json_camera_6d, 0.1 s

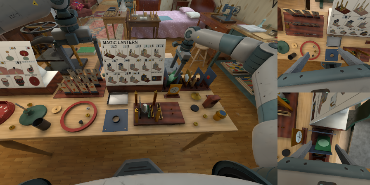R 267 -166 762, -15 64 75, -3 -76 65, 102. L -258 -136 506, 0 65 76, 97 -20 16, 128. Base. Camera 607, 0 -65 -76
{"right": {"position": [0.267, -0.166, 0.762], "rotation": [-0.988, -0.079, -0.136, -0.029, -0.760, 0.649], "gripper": 0.102}, "left": {"position": [-0.258, -0.136, 0.506], "rotation": [-0.254, -0.738, 0.625, 0.967, -0.196, 0.162], "gripper": 0.128}, "base": [0.000, 0.000, 0.000]}

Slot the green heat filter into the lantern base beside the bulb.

{"right": {"position": [0.267, -0.162, 0.766], "rotation": [-0.988, -0.077, -0.137, -0.030, -0.762, 0.647], "gripper": 0.102}, "left": {"position": [-0.258, -0.136, 0.506], "rotation": [-0.254, -0.738, 0.625, 0.967, -0.196, 0.162], "gripper": 0.128}, "base": [0.000, 0.000, 0.000]}
